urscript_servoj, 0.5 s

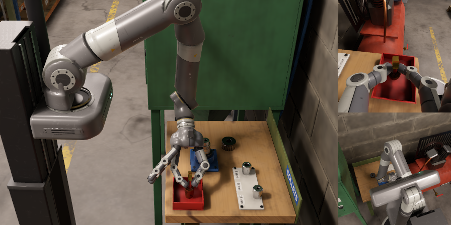R joints -7 55 15 126 -103 76 -109, 434 -72 70, 9 -78 -62, -99 -11 0, 8, tips 0 -17 176, 30 125 157, 0 15 179, -30 124 157. Torso joints 907. Camera 420 -1082 1028, -4 82 -56, 100 5 0
servoj([-0.1217, 0.9544, 0.2668, 2.2036, -1.7967, 1.3186, -1.8981])
rq_move(241)
set_thumb([0.000, -0.017, 0.176])
set_index([0.030, 0.125, 0.157])
set_middle([0.000, 0.015, 0.179])
set_ring([-0.030, 0.124, 0.157])
set_torso([0.907])

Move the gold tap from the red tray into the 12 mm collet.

servoj([-0.1109, 0.8194, 0.3121, 2.2638, -1.7507, 1.3493, -1.9921])
rq_move(255)
set_thumb([0.000, 0.005, 0.165])
set_index([0.030, 0.112, 0.167])
set_middle([0.000, -0.020, 0.159])
set_ring([-0.030, 0.111, 0.168])
